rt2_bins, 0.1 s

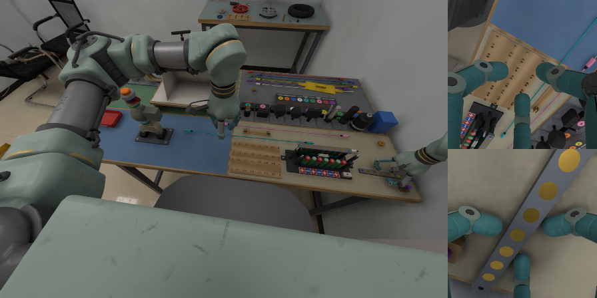R 433 -651 -1, 0 0 -100, 100 -4 0, 43, tips 0 -29 132, 25 15 132, -26 14 132. L 404 55 221, 0 0 -100, 50 87 0, 33, tips 0 24 146, 21 -12 146, -22 -13 147. Base. Camera 93 8 615, 51 8 -86, 14 -99 0

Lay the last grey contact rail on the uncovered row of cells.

0 128 128 128 128 128 128 196 128 128 128 128 128 128 128 128 128 128 128 128 128 128 128 195 128 128 128 128 128 128 128 128 128 128 128 128
